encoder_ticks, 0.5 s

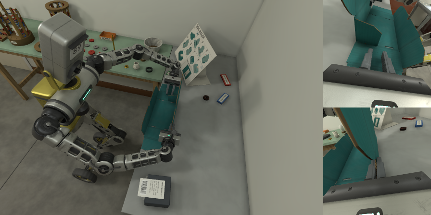R joints 54 7 -37 55 -77 70 -76, 560 63 54, -2 96 -26, 100 3 3, 2. L joints 80 59 -103 52 -16 88 -111, 486 337 25, 2 -91 -42, -100 -2 0, 26. Torso joints 269. Base. Camera 572 -483 907, -10 61 -79, 97 24 7
2660,2132,1627,2676,1177,2843,1183,2,2960,2720,872,2640,1864,3045,783,26,269,0,0,2048

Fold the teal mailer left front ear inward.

2659,2130,1627,2672,1177,2844,1179,0,2945,2915,883,2814,1824,3052,750,77,269,0,0,2048
